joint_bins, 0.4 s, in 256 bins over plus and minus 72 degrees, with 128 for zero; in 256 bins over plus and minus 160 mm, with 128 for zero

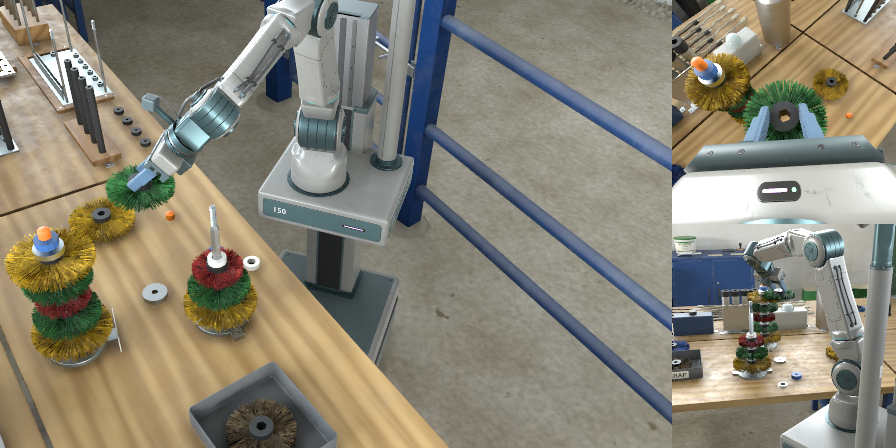R joints -9 14 -18 93 -42 65 -92, 556 -202 1129, 11 -69 -71, -99 -17 1, 42. Torso joints 441. Base. Camera 1478 436 1944, -73 -20 -65, -30 95 5

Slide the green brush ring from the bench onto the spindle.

116 128 135 115 129 152 133 74 128 128 128 128
